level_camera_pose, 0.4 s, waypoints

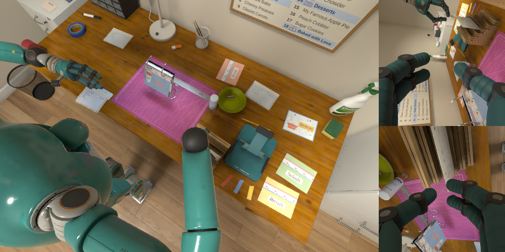R 22 688 194, 6 96 28, -72 23 -65, 12, tips 0 -15 145, 12 14 146, -12 13 146. L -357 595 396, 92 19 -35, -22 97 -4, 30, tips 0 24 145, 12 -23 147, -12 -23 146. Base. Camera 948, -1 94 35, 100 1 0
R506672299506596528428523435012t500500500i500500500m500500500 L411649349592519465478597496030t500500500i500500500m500500500 B500500500

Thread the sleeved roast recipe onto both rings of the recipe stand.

R513682297521593530444536425012 L408649346584528454471596505030t500499500
